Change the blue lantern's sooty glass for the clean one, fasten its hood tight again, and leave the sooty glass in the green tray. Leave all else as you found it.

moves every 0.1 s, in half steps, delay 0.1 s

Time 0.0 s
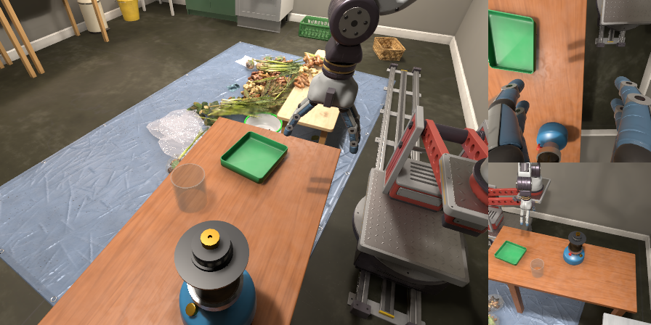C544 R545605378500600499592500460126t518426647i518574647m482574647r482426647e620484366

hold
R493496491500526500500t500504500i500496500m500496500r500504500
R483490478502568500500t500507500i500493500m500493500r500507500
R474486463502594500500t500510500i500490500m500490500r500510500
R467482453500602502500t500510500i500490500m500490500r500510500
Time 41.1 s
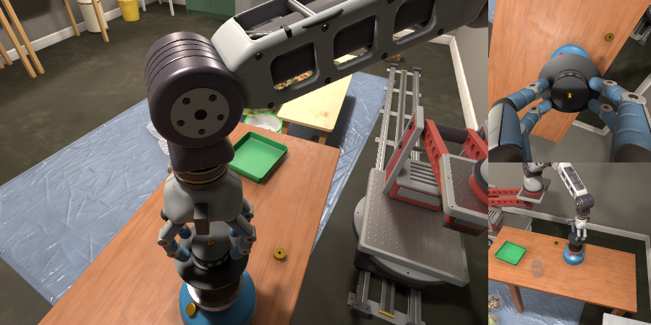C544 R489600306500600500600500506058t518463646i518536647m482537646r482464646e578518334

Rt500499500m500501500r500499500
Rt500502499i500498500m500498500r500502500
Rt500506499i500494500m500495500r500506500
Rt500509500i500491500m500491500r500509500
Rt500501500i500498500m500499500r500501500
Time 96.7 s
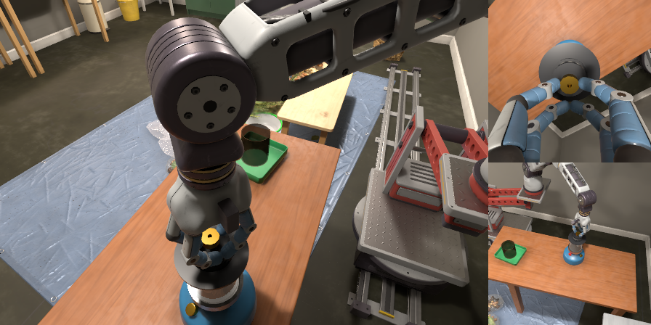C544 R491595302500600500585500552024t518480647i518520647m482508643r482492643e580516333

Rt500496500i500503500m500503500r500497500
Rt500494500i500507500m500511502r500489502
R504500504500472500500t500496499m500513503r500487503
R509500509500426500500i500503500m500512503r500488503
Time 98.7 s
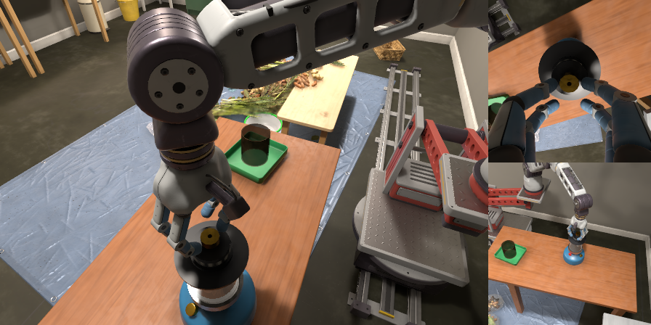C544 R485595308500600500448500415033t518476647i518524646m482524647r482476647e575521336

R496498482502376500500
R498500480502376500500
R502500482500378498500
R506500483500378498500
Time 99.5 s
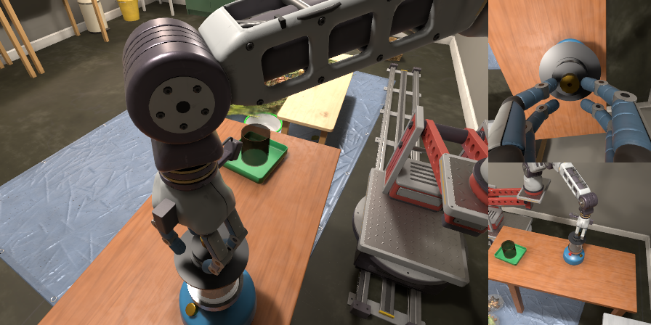C544 R487595302500600500595500468032t518476647i518524646m482524647r482476647e576520332

R516498498500404498500t500506500i500490500m500490500r500506500
R506500501500452498500t500506500i500495500m500495500r500506500
R502502500500486500500t500501500i500501500m500495500r500505500
Rt500507497i500492497m500495497r500507497
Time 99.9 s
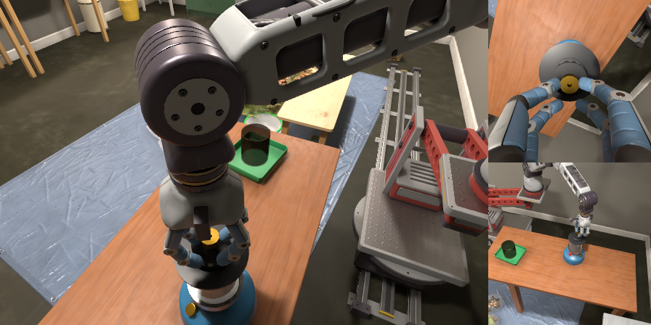C544 R489595302500600500599500512024t518481648i518521647m482516647r482484647e578518333

Rt500511495i500484494m500489495r500513494
R496500500500528500500t500515494i500479492m500485493r500516492
R488500501500576500500t500514495r500512495
R482500504500610500500m500493497r500507497
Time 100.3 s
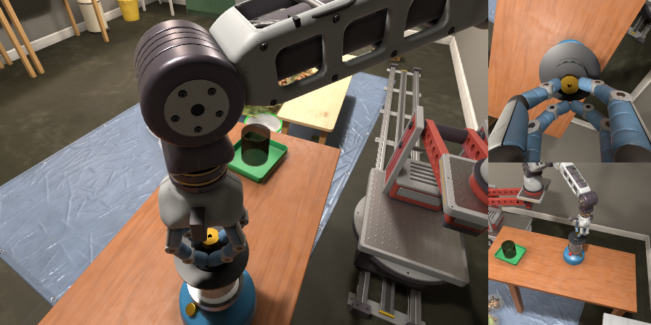C544 R489595302500600500600500497021t518482647i518519646m482507642r482494642e578519333

R483500508500620502500r500506498
R485500510500622502500
R487500514498624502500
R490500517498624502500
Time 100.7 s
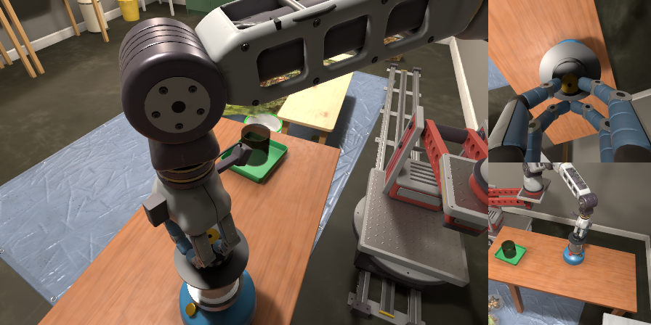C544 R485595304500600500552500415021t518483647i518519646m482506642r482494643e575522333

R494500519500622500500
R498500518500622500500
R502500518500622502500
R506500517500622502500
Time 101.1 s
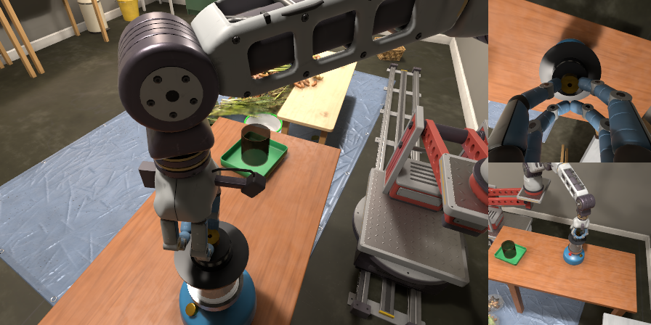C544 R485595307500600500477500403021t518482647i518519646m482506642r482494643e574522335

R508500515498622502500
R512500513498624502500
R515500510500624502500
R517502506500622500500
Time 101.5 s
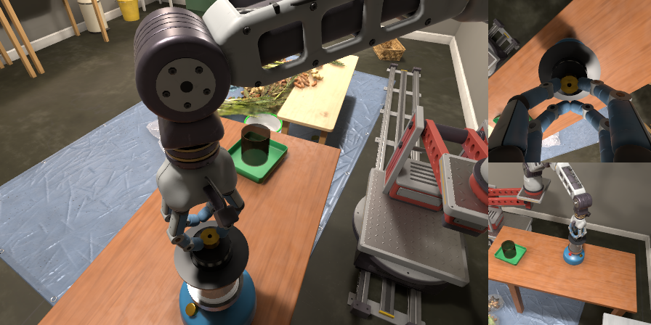C544 R487595310500600500409500458021t518482647i518519646m482506642r482494643e576519336

R516500502500622502500
R518500498500624502500
R517502494500624502500
R515502492498622502500
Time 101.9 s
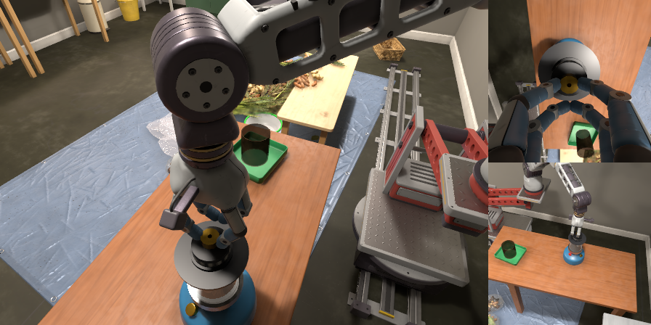C544 R491595310500600500411500545021t518482647i518518646m482506642r482494643e579515337

R513502488498622502500
R508500485500624500500
R504500483500624500500
R500502482500624502500
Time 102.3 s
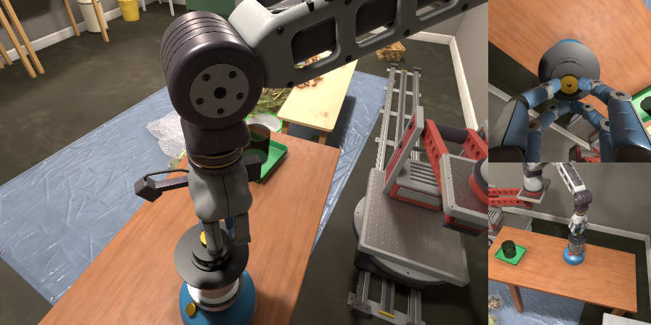C544 R493595307500600500479500598021t518482647i518518646m482506642r482494643e581513336

R498502482500622502500
R492500483500622500500t500507498i500491497m500497499r500503499
R488500485500624500500t500499500i500499500m500499500r500501500
R489500491500598500500i500501500m500501500r500499500
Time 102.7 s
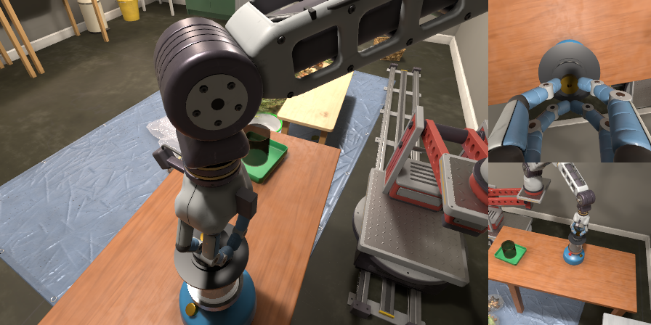C544 R492595303500600500572500569022t518481647i518519647m482507643r482494643e580516334

R496500496500548500500t500499500
Rt500499500m500501500r500499500
Rt500499500i500501500m500501500r500499500
R500502500500500500500t500495499i500504499m500505500r500495500
Rt501494499i500506500m500512502r500487502
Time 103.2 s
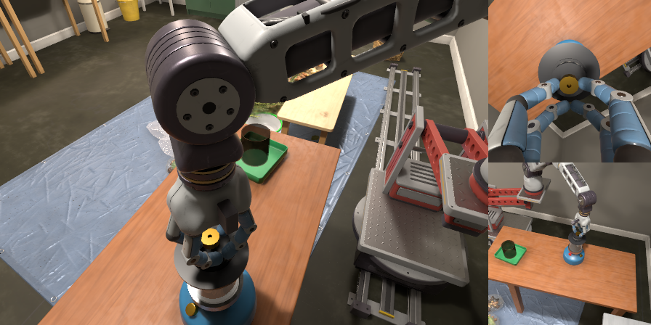C544 R491595302500600500585500553026t518479647i518521647m482509643r482493643e579516333

Rt501496500i500505500m500513503r500486503
R500500500500498500500t501500500i500502500m500511503r500488503
R504500504500464500500t500501500r500493502
R509500509500416500500i500499500m500504501
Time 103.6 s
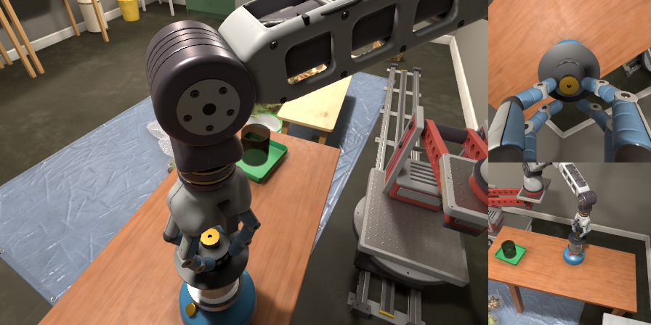C544 R491595302500600500585500553035t519474647i518525646m482521646r482480646e579516333

R512498513500386500500
R508498517500378500500r500499500
R504500520500378498500r500499500
R500502520502378498500
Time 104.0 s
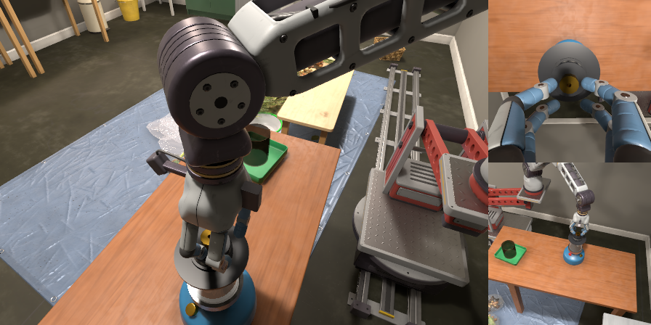C544 R493595306500600500517501599033t518475647i518525646m482524647r482476646e581513335

R496500517502378500500
R492498515500378500500
R488500515500376498500
R485500514500376498500
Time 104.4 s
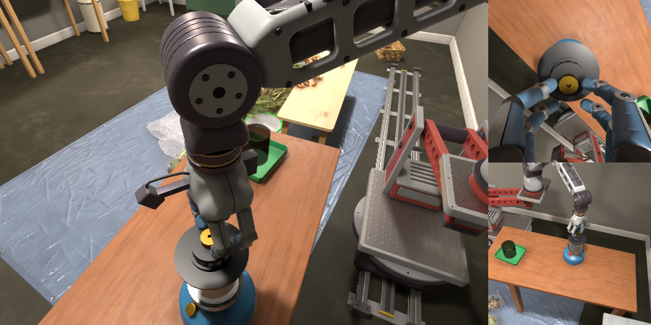C544 R492595309500600500443500582033t518475647i518524646m482524647r482476646e581513336

R483500510500378498500
R482500504500378500500
R482502498500378500500
R481500496502378500500
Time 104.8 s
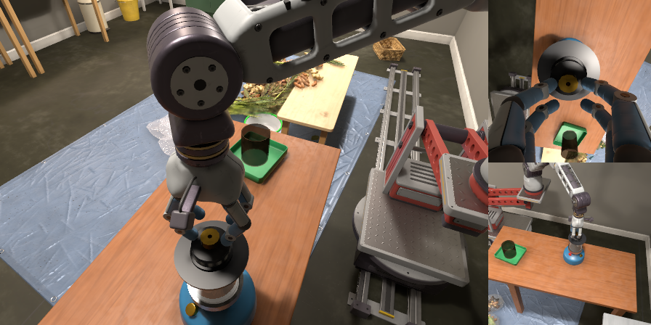C544 R488595311500600500400500494033t518475647i518524646m482524647r482476646e578517337

R483500492502378500500
R486498487500376498500
R488500485500376498500
R490502483502378500500
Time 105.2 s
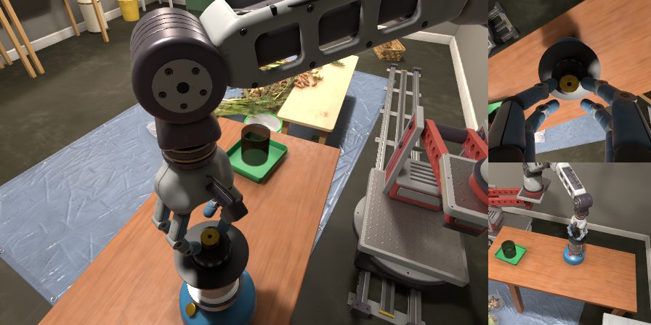C544 R485595309500600500434500425033t518475647i518524646m482524647r482476646e575520336

R496500480500378500500
R500502482500378498500
R504500483500378500500
R508498483500378500500
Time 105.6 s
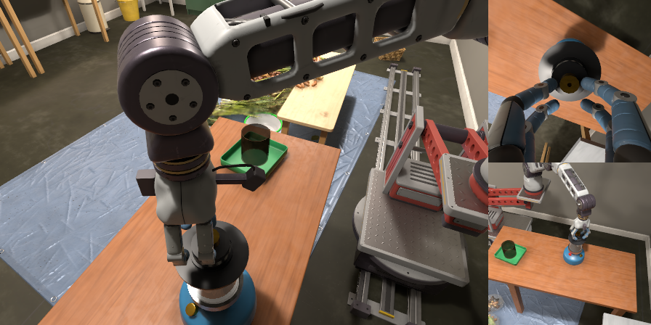C544 R484595305500600500528500404033t518475647i518524646m482524647r482476646e574523334

R512498485502378500500
R515502486502378500500t500501500m500499500
R517500490500376498500t500504500i500496500m500496500r500504500
R518500496500378498500t500508500i500493500m500492500r500507500
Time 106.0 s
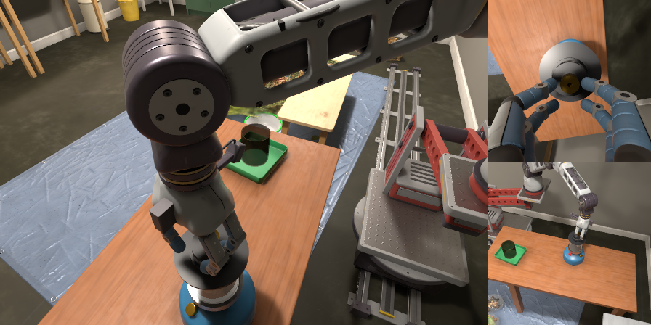C544 R487595302499600500588501452033t518475647i518524646m482524647r482476646e576521332

R514500500500414500500t500510500i500490500r500510500
R506500501500462500500t500505500i500495500r500505500
Rt500500499i500501500m500495500r500505500
R500500500t500506497i500493497m500495498r500504498
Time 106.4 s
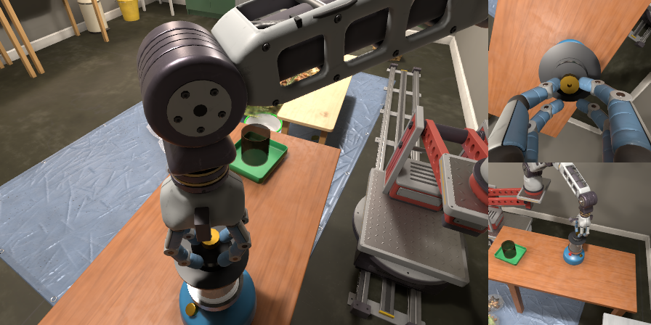C544 R489595302500600500599500512023t518481648i518520647m482517647r482484647e578518333

R500500500t500511496i500485495m500489496r500511496
R494500501500536500500t500515495i500479492m500484493r500515493
R486500502500584502500m500487494
R482500504500614502500t500515494m500492496
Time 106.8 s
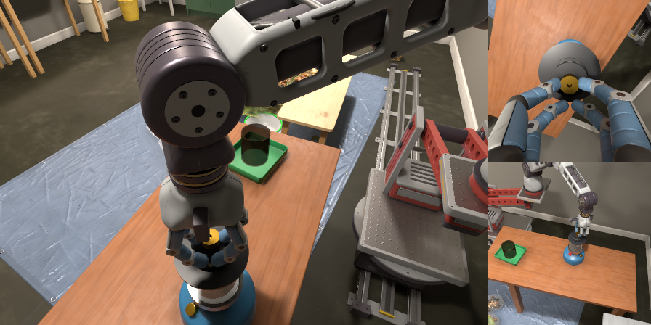C544 R489595302500600500600500494021t518482647i518519647m482506643r482494643e577520333

R483500508500622500500t500514495i500480492
R485500512500622500500
R488500515500622502500
R490500517500624502500
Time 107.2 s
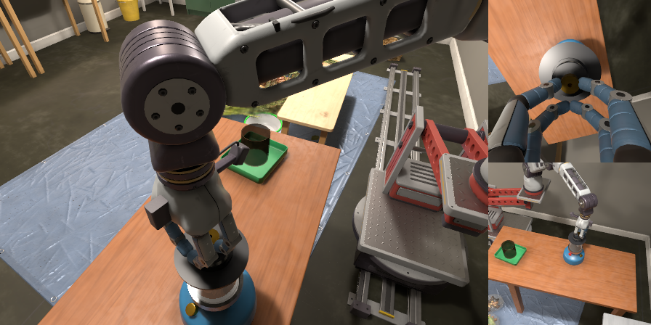C544 R486595303500600500567500426021t518483647i518519647m482506642r482494643e575522333

R494500519498624502500
R498500518498622502500
R502500518500622502500
R506500517500622500500
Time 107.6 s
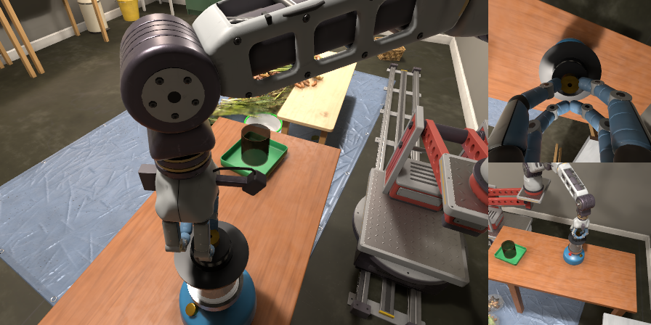C544 R485595307500600500472500404021t518482647i518519646m482506642r482494643e575522335

R510500515500622500500
R514500513500624502500
R515500508500624502500
R517502506498622502500
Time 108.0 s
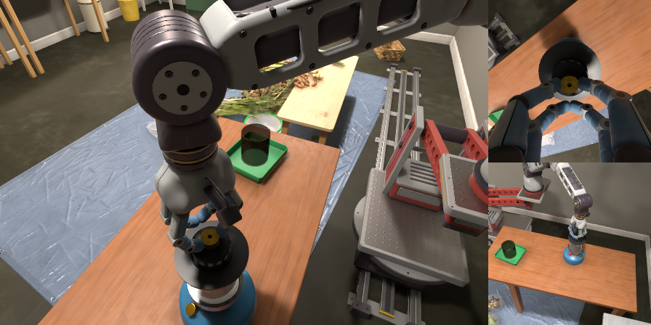C544 R487595310500600501408501462021t518482647i518519646m482506642r482494643e577518337

R518500502498622502500
R518500498500624502500
R515500492500624502500
R515500490500622502500
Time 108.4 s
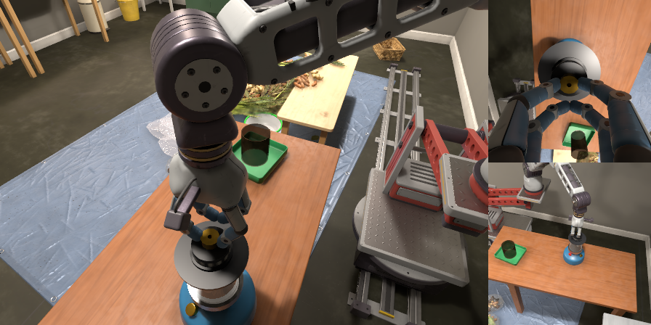C544 R491595310500600500413500549021t518482647i518518646m482506642r482494643e580514337

R511502487500622502500
R508500485500624500500
R504500483500624500500
R500502482500624502500
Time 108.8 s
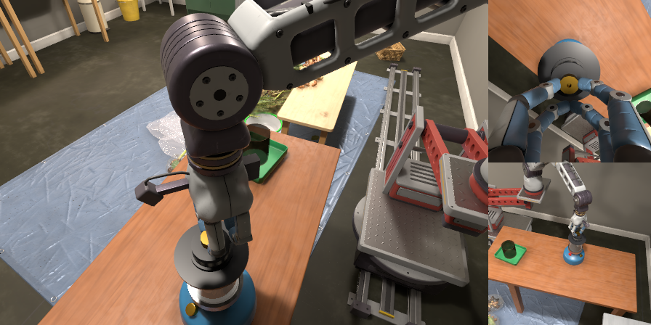C544 R493595307500600500473500596021t518482647i518518646m482506642r482494643e581513336

R496500482500622502500t500514495i500483494m500494497r500506497
R492500485500622502500t500506498i500492498m500497499r500503499
R488502487500622502500t500499500i500499500m500501500r500499500
R491500491500588500500i500500499
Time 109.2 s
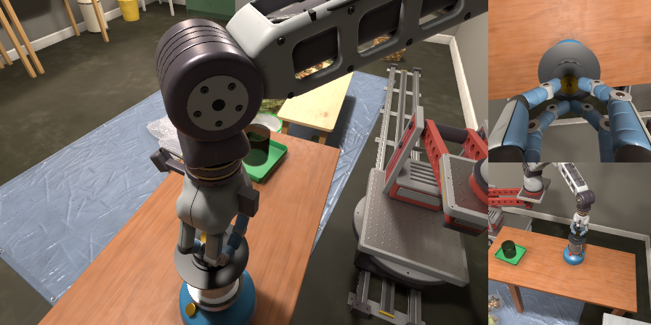C544 R492595303500600500567500574022t518481647i518519647m482506643r482494643e580516333

R496500496500540500500t500499500i500500499m500501500r500499500
Rt500499500i500501500m500501500r500499500
Rt500498500i500502500m500502500r500498500
Rt500495499i500506500m500507501r500493501
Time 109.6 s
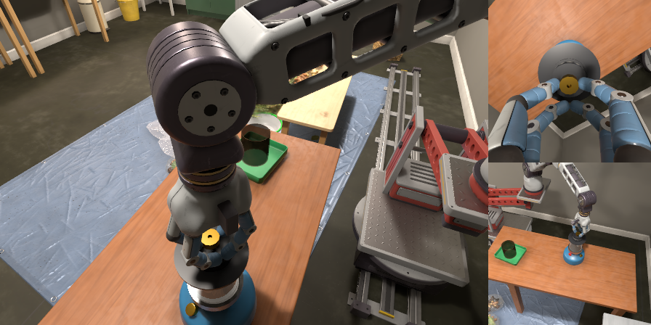C544 R491596302500600500585500552025t518479647i518520646m482508643r482492643e580516333

R500500500500494500500i500506500m500513502r500488502
R504500504500456500500t501498500i500504500m500513503r500487503
R509500509500412498500i500501500m500510502
R512500515500390498500i500499500m500506502r500494502
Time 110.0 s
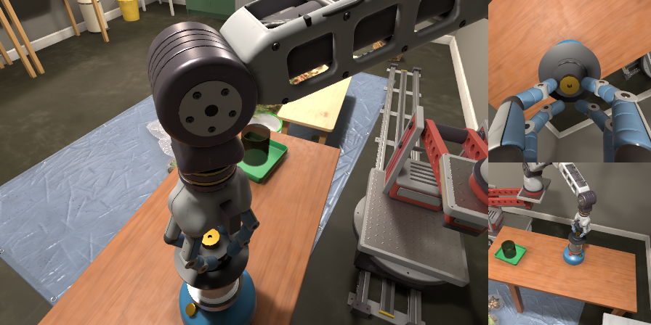C544 R492596303500600500578500563035t518475647i518526647m482518645r482482645e580516333

R508500517500384500500
R504500518500384500500
R500500518502384498500m500501500r500499500
R498500516502384498500r500499500
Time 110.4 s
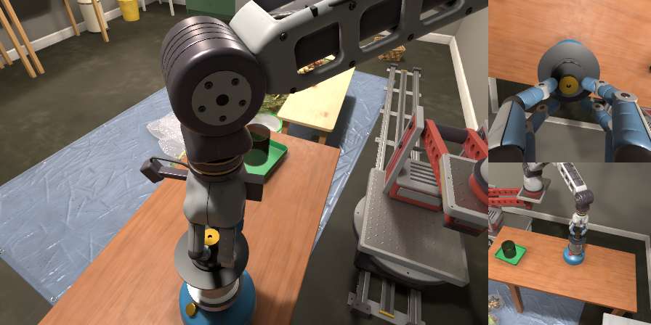C544 R493596306500600500496500600033t519475647i518525646m482524647r482477647e581513336

R494500517500382500500
R490500515500382500500
R485500512500384498500
R483500508500384498500
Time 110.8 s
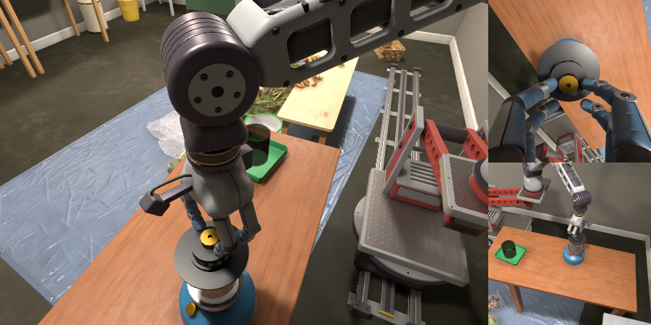C544 R492595310500600500421500562033t519475647i518525646m482524646r482476647e580514337

R483502506500384498500
R484500502500384500500
R482500498500382500500
R483498494502382500500
